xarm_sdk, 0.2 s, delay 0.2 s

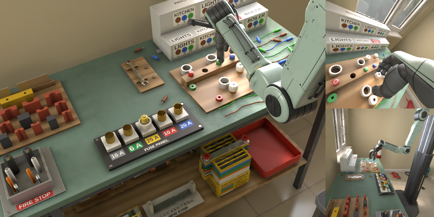R 582 -120 148, 0 1 -100, 53 -85 -1, 48, tips 19 23 149, 31 90 150, 8 90 150, -13 48 79. Base. Camera -283 536 975, 64 -29 -71, -47 -88 -6
arm.set_servo_cartesian([581.8, -120.0, 147.7, -179.6, -0.3, 32.1])
arm.set_gripper_position(352)
arm.move_thumb(19.1, 22.9, 148.5)
arm.move_index(30.9, 89.5, 149.9)
arm.move_middle(7.8, 89.7, 150.0)
arm.move_ring(-13.4, 48.2, 79.5)
base.move(0.0, 0.0, 0.0)

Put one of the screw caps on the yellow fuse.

arm.set_servo_cartesian([594.8, -200.7, 114.4, -179.8, 0.0, 19.1])
arm.set_gripper_position(350)
arm.move_thumb(19.2, 22.6, 148.5)
arm.move_index(30.9, 89.4, 149.9)
arm.move_middle(7.8, 89.6, 150.0)
arm.move_ring(-13.4, 48.2, 79.6)
